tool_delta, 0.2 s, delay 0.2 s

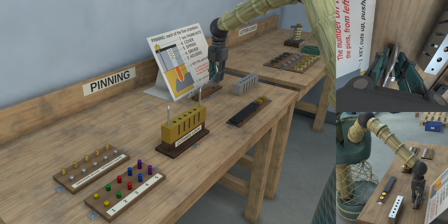R 228 501 1322, 1 100 0, 77 0 -64, 26. Camera 564, 0 46 89, 100 1 0

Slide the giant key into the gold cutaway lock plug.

R499500499500500500474
